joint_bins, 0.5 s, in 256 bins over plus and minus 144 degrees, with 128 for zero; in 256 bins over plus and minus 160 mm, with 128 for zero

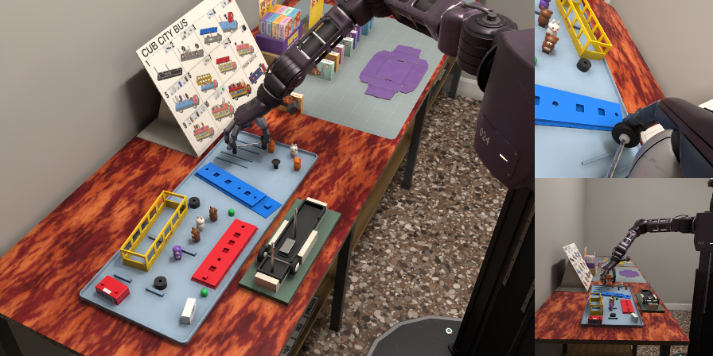R joints 86 80 -124 91 58 -19 40, 450 -445 76, 0 0 -100, 100 -6 0, 80, tips 13 -6 104, 20 89 105, 5 85 105, -8 34 49, -18 33 44. Torso joints 705. Base. Camera 718 696 987, -20 -73 -66, -97 26 0

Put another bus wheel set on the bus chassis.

125 127 133 127 159 128 86 207 128 128 128 128 128 128 128 128 128 128 129 128 128 129 127 128 128 128 128
